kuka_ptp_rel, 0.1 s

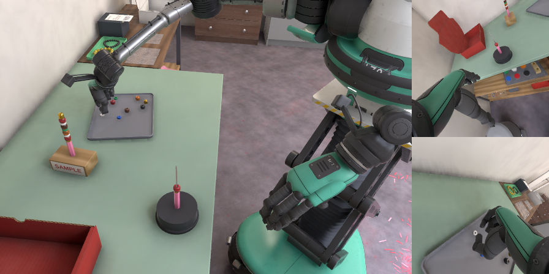R joints 88 67 -106 68 60 -78 113, 476 -611 29, 0 1 -100, -19 -98 -1, 8, tips 18 30 106, 18 63 108, 6 44 74, -10 40 66, -22 39 59. L joints 59 46 -60 127 47 -77 41, 437 52 147, 1 -1 -100, -86 51 -1, 96, tips 15 12 123, 21 -106 124, 4 -106 125, -13 -107 122, -28 -104 102. Torso joints 261. Camera 829 191 617, -55 -54 -64, -72 69 5

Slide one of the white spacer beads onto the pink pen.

R: PTP_REL {A1 -0.17, A2 -0.01, A3 -0.02, A4 -0.09, A5 0.00, A6 0.19, A7 0.04}
R: GRIP(7.8)
